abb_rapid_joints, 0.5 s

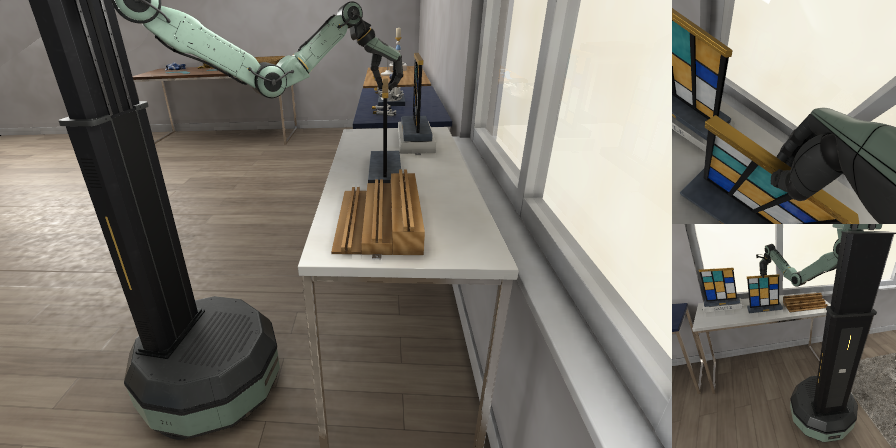R joints -39 48 78 -12 -90 26, 677 459 1127, -2 10 -99, 98 19 0, 13, tips 19 36 148, 24 68 150, 6 68 150, -16 67 145. Torso joints 709. Base. Camera 874 -1091 1381, -23 86 -46, 97 23 -5
MoveAbsJ [-39.0,48.2,77.7,-12.2,-90.3,26.0], vmax, fine, tool0;
g_MoveTo 13.3;
Set_thumb [19.2,35.6,148.4];
Set_index [24.0,68.3,149.7];
Set_middle [5.6,67.7,149.9];
Set_ring [-16.1,66.8,144.7];
Set_torso [709.5];
Set_base [0.0,0.0,0.0];

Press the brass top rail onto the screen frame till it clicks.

MoveAbsJ [-39.0,47.9,76.0,-12.2,-89.4,26.4], vmax, fine, tool0;
g_MoveTo 0.0;
Set_thumb [25.1,80.4,127.6];
Set_index [26.4,42.6,137.8];
Set_middle [5.6,54.5,142.9];
Set_ring [-15.7,62.7,143.2];
Set_torso [708.2];
Set_base [-0.1,0.0,0.0];
